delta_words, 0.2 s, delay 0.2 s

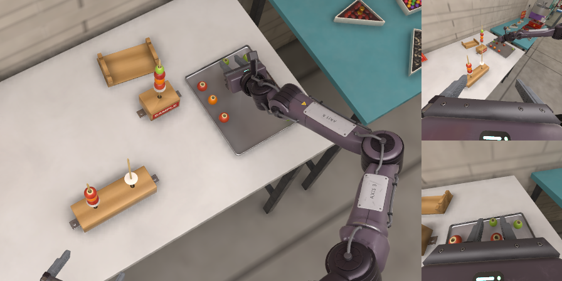R 194 1523 867, -37 54 75, 90 0 44, 37. L -127 1231 217, 35 55 76, 93 -8 -36, 110. Base. Camera 2405, 8 92 38, 100 -9 0

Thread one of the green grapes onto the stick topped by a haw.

R left 5 down 16 away 9 L right 0 B500500500
